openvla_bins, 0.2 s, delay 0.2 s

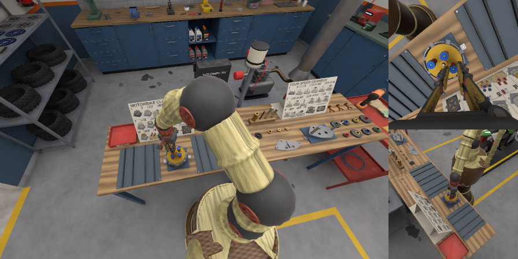R -145 121 891, 0 56 83, -94 -28 19, 22. Base. Camera 925, 0 -56 -83

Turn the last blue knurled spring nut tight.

129 128 128 128 169 190 23 128 128 128
